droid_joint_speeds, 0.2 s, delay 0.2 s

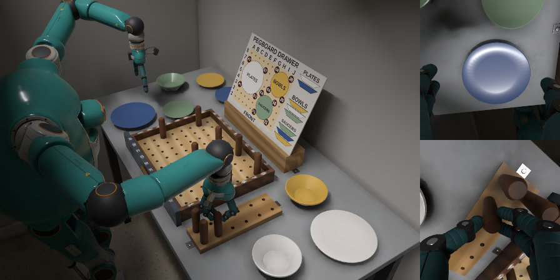R joints 65 86 -57 95 -85 87 66, 445 -433 108, -1 0 -100, -75 67 1, 15, tips 0 -16 145, 12 17 146, -12 16 147. L joints 94 92 -80 121 -77 83 -41, 374 316 166, 0 0 -100, 0 -100 0, 126, tips 0 75 145, 12 -74 147, -12 -74 147. Torso joints 481. Base. Camera 199 -1130 974, 24 74 -62, 95 -32 -2

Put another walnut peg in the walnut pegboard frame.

[0.22, 0.03, 0.10, 0.00, 0.10, 0.29, -0.03, 1.00, 0.000, 0.006, -0.004, 0.000, 0.000, 0.000, 0.000, 0.000, 0.000, 0.00, 0.00, 0.00, 0.00, 0.00, 0.00, 0.00, 0.00, 0.000, 0.000, 0.000, 0.000, 0.000, 0.000, 0.000, 0.000, 0.000, 0.000, 0.000, 0.000, 0.00]
